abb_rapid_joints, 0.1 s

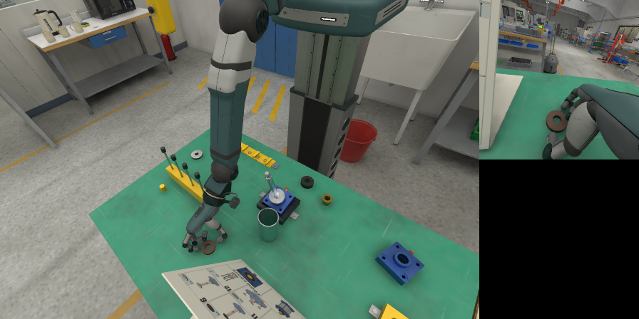R joints -7 99 64 -28 42, 675 113 4, 20 43 -88, 90 -43 0, 34, tips 15 13 109, 16 80 110, 6 43 74. Torso joints 937. Base. Camera 751 415 645, -43 -54 -72, -70 70 -11
MoveAbsJ [-7.2,99.3,63.7,-28.3,42.3], vmax, fine, tool0;
g_MoveTo 33.6;
Set_thumb [15.4,13.3,109.3];
Set_index [15.6,80.4,109.9];
Set_middle [6.2,43.4,74.2];
Set_torso [937.0];
Set_base [0.0,0.0,0.0];

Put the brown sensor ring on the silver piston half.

MoveAbsJ [-7.5,100.1,62.5,-27.8,42.2], vmax, fine, tool0;
g_MoveTo 33.7;
Set_thumb [15.4,13.1,109.0];
Set_index [15.6,80.5,109.9];
Set_middle [6.2,43.5,73.9];
